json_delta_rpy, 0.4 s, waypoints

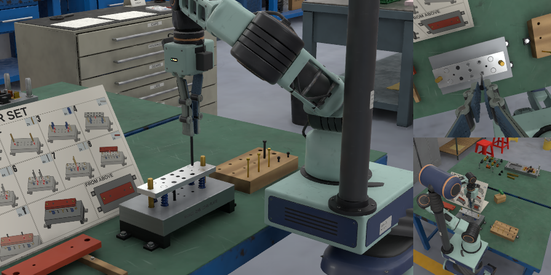R 301 150 1041, 0 0 -100, 0 -100 0, 8. Base. Camera -624 1220 1484, 60 -73 -32, -77 -63 -1

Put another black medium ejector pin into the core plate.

{"arm": {"position": {"x": 1.0, "y": 0.3, "z": -28.4}, "rotation": {"roll": 0.0, "pitch": -0.1, "yaw": 0.0}, "grip": 0.00}, "base": {"forward": 0.1, "left": 0.2, "turn_left": 0.0}}
